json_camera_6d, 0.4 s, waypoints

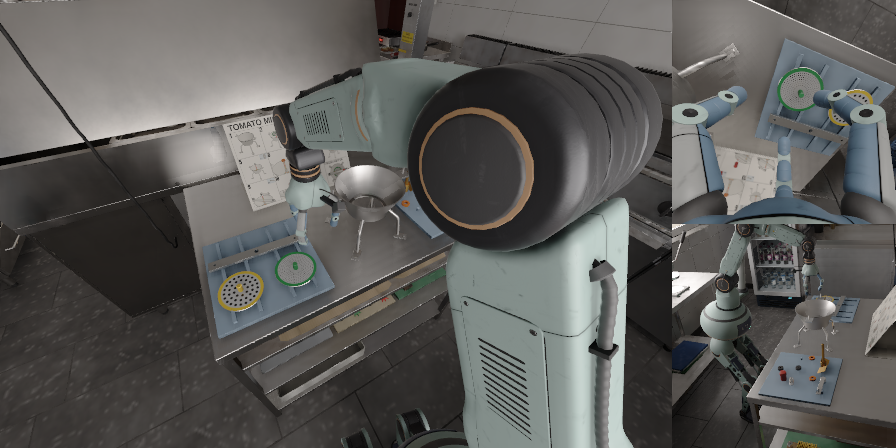R -59 6 615, 1 70 71, -96 21 -20, 81, tips 0 -54 146, 39 23 147, -39 23 147. Base. Camera 632, 0 -70 -71
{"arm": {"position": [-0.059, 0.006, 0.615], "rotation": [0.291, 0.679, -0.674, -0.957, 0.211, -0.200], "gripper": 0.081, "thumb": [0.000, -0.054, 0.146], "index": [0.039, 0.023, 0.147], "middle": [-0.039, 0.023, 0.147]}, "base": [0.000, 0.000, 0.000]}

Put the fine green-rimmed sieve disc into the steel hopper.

{"arm": {"position": [-0.101, 0.063, 0.670], "rotation": [0.292, 0.683, -0.670, -0.956, 0.208, -0.205], "gripper": 0.046, "thumb": [0.000, -0.037, 0.147], "index": [0.022, 0.013, 0.147], "middle": [-0.022, 0.013, 0.147]}, "base": [0.000, 0.000, 0.000]}
